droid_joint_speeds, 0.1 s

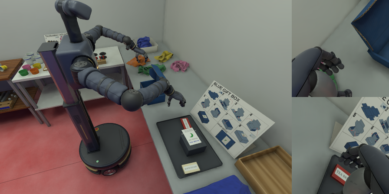R joints 87 55 -106 99 51 -51 65, 598 -283 147, -2 0 -100, 100 -6 -2, 72, tips 15 4 125, 21 90 126, 4 91 125, -13 91 122, -28 93 108. L joints 79 75 -89 124 55 -47 42, 499 257 220, 9 -5 -99, -94 34 -10, 45, tips 15 -17 124, 21 -77 126, 4 -77 126, -12 -78 122, -27 -80 109. Torso joints 741. Base. Camera 216 -945 867, 19 73 -66, 96 -27 -2

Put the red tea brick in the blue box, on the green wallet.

[-0.22, -0.09, -0.04, -0.86, 0.37, 0.61, -0.66, 0.25, 0.000, 0.000, 0.000, 0.000, 0.000, 0.000, 0.000, 0.000, 0.000, 0.000, 0.000, 0.000, 0.000, 0.000, 0.000, -0.03, -0.01, -0.01, -0.01, -0.04, 0.02, 0.02, 0.53, 0.000, 0.000, 0.000, 0.000, 0.000, 0.000, 0.000, 0.000, 0.000, 0.000, 0.000, 0.000, 0.000, 0.000, 0.000, 0.013, 0.000, 0.000, 0.00]
